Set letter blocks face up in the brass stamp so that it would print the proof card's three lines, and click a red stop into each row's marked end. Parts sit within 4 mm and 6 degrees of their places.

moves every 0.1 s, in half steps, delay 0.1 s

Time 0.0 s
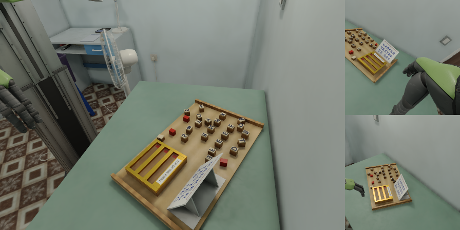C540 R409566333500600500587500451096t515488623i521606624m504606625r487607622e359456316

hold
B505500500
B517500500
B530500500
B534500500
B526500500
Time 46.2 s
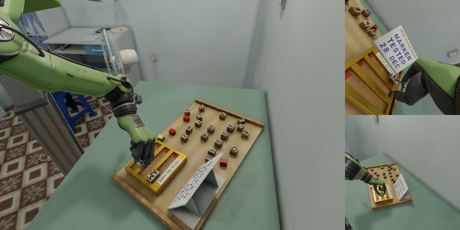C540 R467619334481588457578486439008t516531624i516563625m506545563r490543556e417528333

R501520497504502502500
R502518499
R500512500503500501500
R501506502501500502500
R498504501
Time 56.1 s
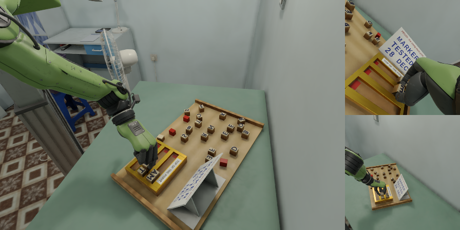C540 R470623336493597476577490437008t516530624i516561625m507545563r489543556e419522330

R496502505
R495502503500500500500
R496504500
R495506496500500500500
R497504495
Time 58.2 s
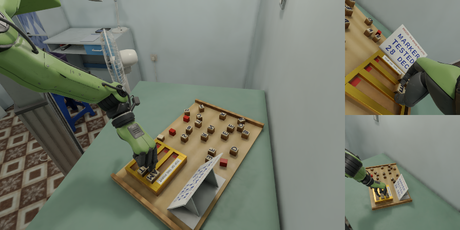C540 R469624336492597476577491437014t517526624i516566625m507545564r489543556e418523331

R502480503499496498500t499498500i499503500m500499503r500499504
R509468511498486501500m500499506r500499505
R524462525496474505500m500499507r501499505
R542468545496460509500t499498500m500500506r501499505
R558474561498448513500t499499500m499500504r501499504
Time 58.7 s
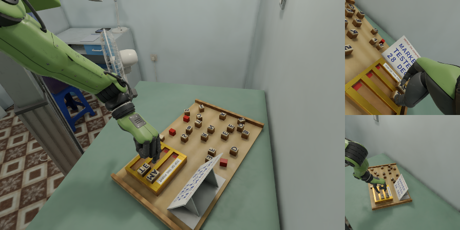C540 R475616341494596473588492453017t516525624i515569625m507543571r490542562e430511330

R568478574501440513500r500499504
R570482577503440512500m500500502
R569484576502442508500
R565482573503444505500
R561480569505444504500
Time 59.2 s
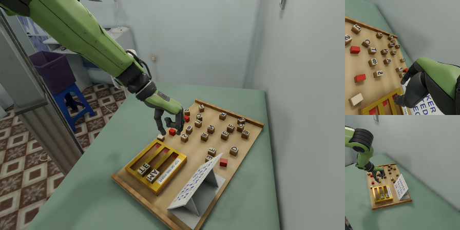C540 R492611361500596472600502506018t515524624i515570625m507543574r490541566e444505335

R557480567506446503500
R553478564505448501500
R548474563506448499500
R543472558506448499500
R538470554505450497500
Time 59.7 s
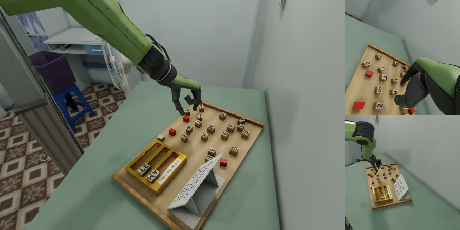C540 R506605379511597479584502554018t515524624i515570625m507543574r490541566e452499340

R533470550507450496500
R530468548507452496500
R526464545507454496500
R523460544507454496500
R520458542506454494500
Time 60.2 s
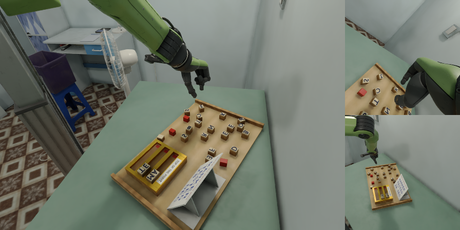C540 R514595393521597492551496586018t515524624i515570625m507543574r490541566e457494343

R518456538506454494500
R514452536506454494500
R511448535508454493500
R509446532508452493500
R506444531505454493500
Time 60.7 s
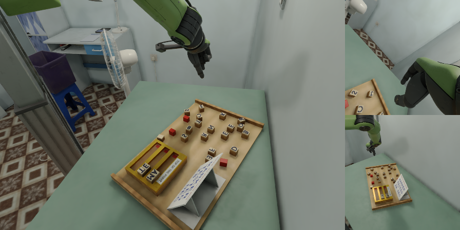C540 R518582403527596509509488599018t515524624i515570625m507543574r490541566e462487348

R503444529505458493500
R500448523505462493500
R498458517504470495500
R499472510502480496500
R500488504
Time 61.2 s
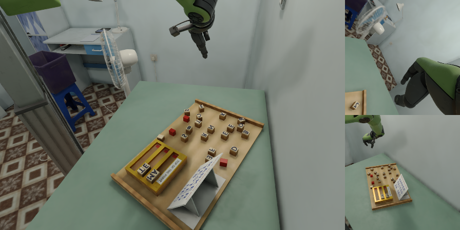C540 R519570409528594521477485596018t515524624i515570625m507543574r490541566e465481352

R499496503500498500500
R498500501
hold
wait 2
R500504500
R500514500e500514500
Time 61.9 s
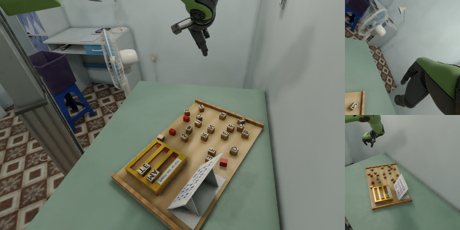C540 R519569409528594521476485596018t515524624i515570625m507543574r490541566e465481352

R500524500e500526500
R500534500e500534500
R501544502e500540500
R501552502e500546500
R501554502e500546500
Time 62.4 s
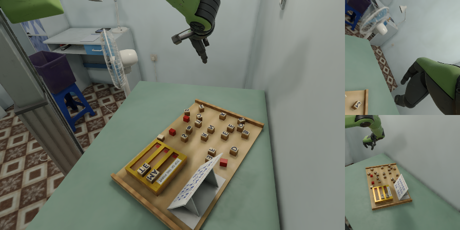C540 R518578409528594521476486596018t515524624i515570625m507543574r490541566e465490352

R503546501e500544500
R503546501e500544500
R503546501e500544500
R501548502e500544500
R502546503e500544500
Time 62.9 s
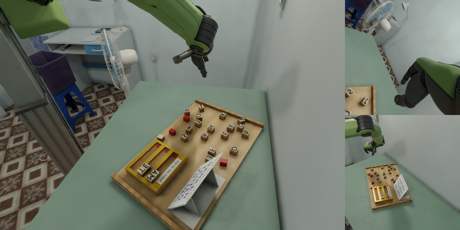C540 R518591409528594521477486596018t515524624i515570625m507543574r490541566e465503352

R502546503e500542500
R504544502e500542500
R503546501e500544500
R503546501e500544500
R503546501e500544500
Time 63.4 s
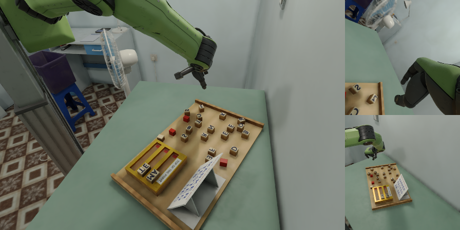C540 R518604409528594521477486596018t515524624i515570625m507543574r490541566e465516352

R501546502e500544500
R501546502e500544500
R501546502e500544500
R503546501e500544500
R503540501e501542502
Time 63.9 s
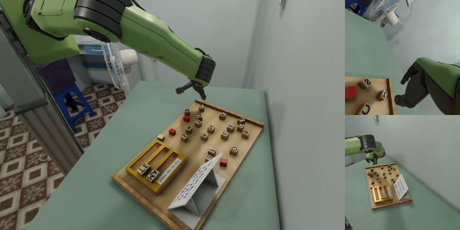C540 R518616409528594521477486596018t515524624i515570625m507543574r490541566e465528352

R501530502e501536502
R501520502e501522502
hold
hold
hold
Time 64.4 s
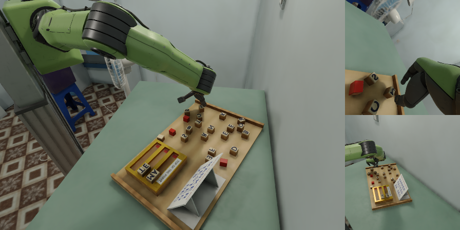C540 R519622409528594521476485596018t515524624i515570625m507543574r490541566e465533352

hold
R498514501499510503500
R497526502498518501500
R497528502496516498500
R497526502493510492500
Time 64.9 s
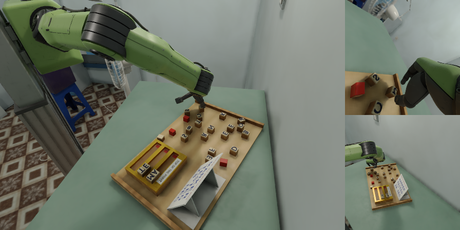C540 R518625409529594518484486598018t515524624i515570625m507543574r490541566e464535351

R498522501492506491500
R498518501493504492500t500504500i500496500
R498512501494502494500
R499508503497502495500t500504500i500495500
R499504503t500504500i500495500
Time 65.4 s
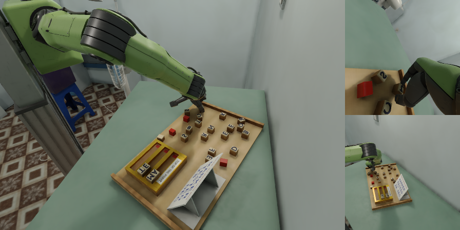C540 R518630409536593511488493599013t515527624i515567625m507543574r490541566e464536350

Ri500495500
Rt500503500
Ri500496499
Rt500509498i501491497m500500498r500500498
Rt501515495i502485494m500500497r500500497
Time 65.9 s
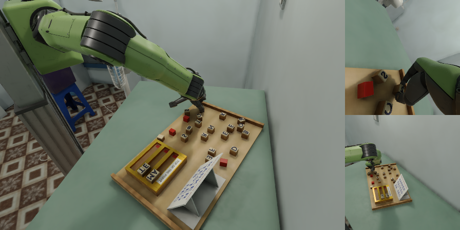C540 R518631409537592511489493599009t515529625i515563626m507543574r490541566e464537350

Rt501517494i502484494m500500497
R500494500t502518495i503484495m500500497r500500497e501492502
R500482500t501517495m500500497r500500497e501480502
R498470501m500500497e500468500
R497458499m500500497r500500497e500460500
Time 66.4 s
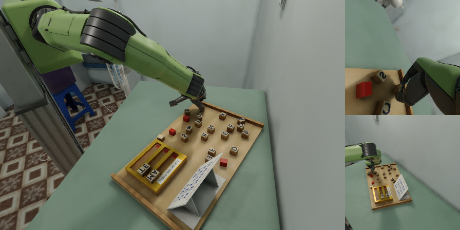C540 R519628409537592511489493599007t515530624i516562625m507544569r490541561e464533350

R497448499e501454502
R499444498m500500497r500501497e501452502
R497446499e501452502
R496452498t502516495m500500497r500501498e501456502
R495452499e501456502
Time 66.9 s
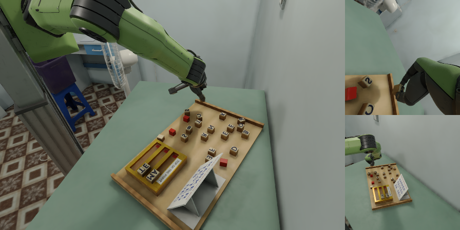C540 R519615410536593512488492599007t515530624i516562625m507544565r490542557e464520351

R495454499e501456502
R496452498m500501499r500501499e501456502
R496450498e501456502
R496450498e501456502
R496454498e501456502
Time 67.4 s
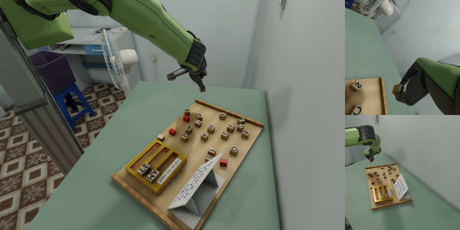C540 R519602410536593512488492599008t515530624i516562625m507545563r490543556e464507351

R496454498e501456502
R495454499e500456500
R496458500e500458500
R497470499e500464500
R499484498e500480500
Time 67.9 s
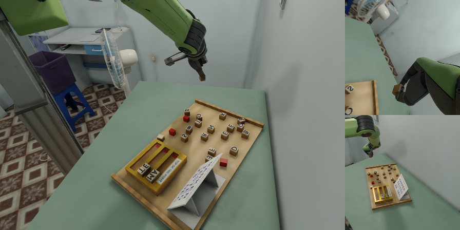C540 R518591410537592511488493599008t515530624i516562625m507545563r490543556e464496350

hold
hold
hold
hold
hold
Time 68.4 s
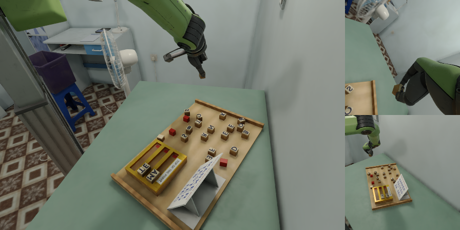C540 R518590409537592511489493599008t515530624i516562625m507545563r490543556e464496350

R497504499498506501500
R498512497498514501500
R497520495497522499500
R493526492497528499500
R490532487496534500500
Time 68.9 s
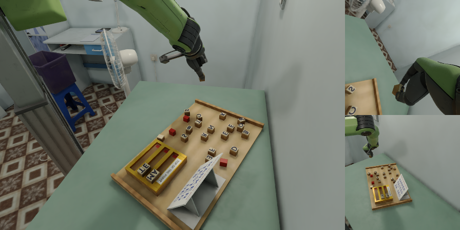C540 R518594408538593503504495600008t515530624i516562625m507545563r490543556e463498348

R488532484496538500500
R486530483496540500500t503517495
R484528479494542501500
R479526475494542501500
R475522473495544499500
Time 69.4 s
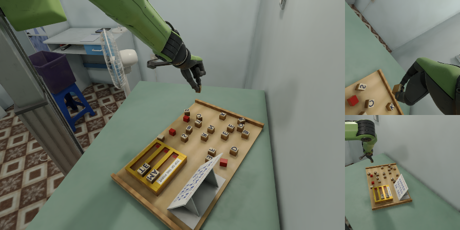C540 R513602401535592484541500591008t517531624i516562625m507545563r490543556e459503345

R472520468495546499500
R469516462495548499500
R463514456494550497500
R458512451494554497500
R448510442493558495500
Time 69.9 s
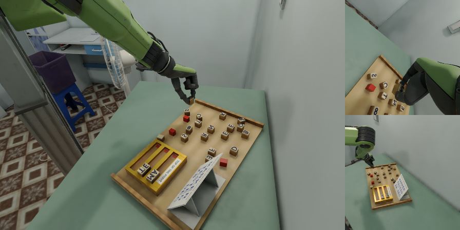C540 R504606389525591466578502562008t517531624i516562625m507545563r490543556e454509341

R440508433494562494500
R434506425493566492500e473522485
R428506419494566490500e481512490
R425506414494564490500e482508489
R420508410495564487500e461520481
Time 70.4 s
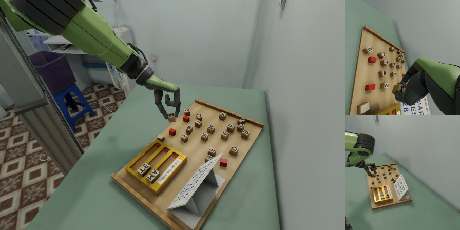C540 R486608369507588452600496507008t517531624i516562625m507545563r490543556e448514337

R415514406495566484500
R416518406497564483500
R425524414498558485500
R437530428499550487500
R454532444503538489500
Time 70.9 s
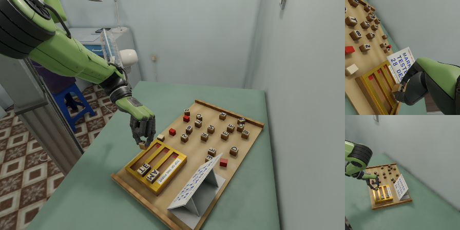C540 R465614345492588452587483453008t517531624i516562625m507545563r490543556e431523330

R467528459504528491500
R483516478t501516495
R494506494500504500500
hold
hold
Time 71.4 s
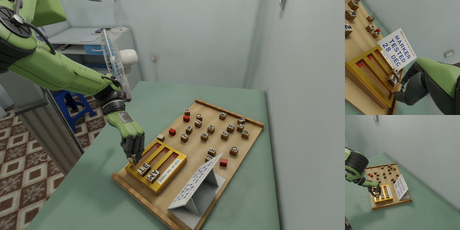C540 R460618339489589455579481442008t517531624i516562625m507545563r490543556e425525329

R500500500500500500500
hold
R500504500502500499500
R498512501506500499500
R497518499507500500500
R499518498507500500500
R499514498505500501500
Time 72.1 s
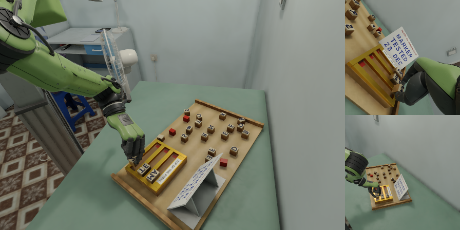C540 R460621339489591459579483441008t517531624i516562625m507545563r490543556e424526329

R500510500503502501500
R499506503
R498504504501500502500
R496502505
R496502505
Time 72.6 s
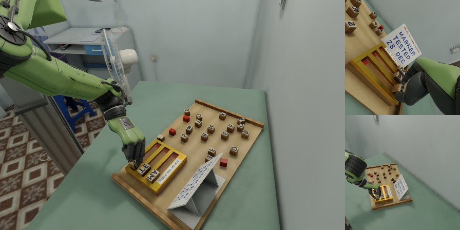C540 R460623339487591461579485440008t517531624i516562625m507545563r490543556e422528329

R495502503t500516495i502483494
R496504498500500500500
R497504495
R496504493500500500500
hold
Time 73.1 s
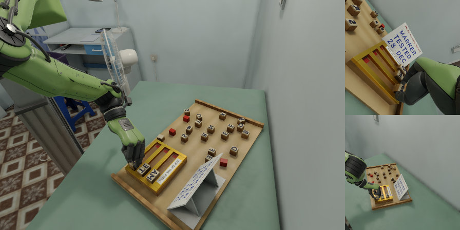C540 R459624339487591462579486440007t517531624i515563626m507545563r490543556e421528329

hold
hold
R499502498500500500500t499508498i501491498
R500504500t500501500i500499500
Rt500499500i500502500
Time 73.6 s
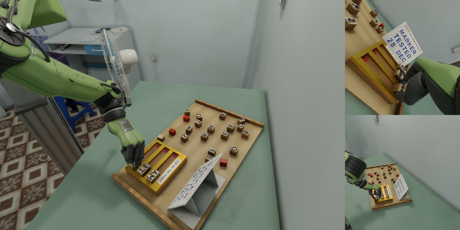C540 R459625338487591462579486440008t516531624i515563626m507545563r490543556e421528329

Rt501497500i500502500
R499502498500500500500t501495500i500503499
hold
Rt501495501
Rt501494501
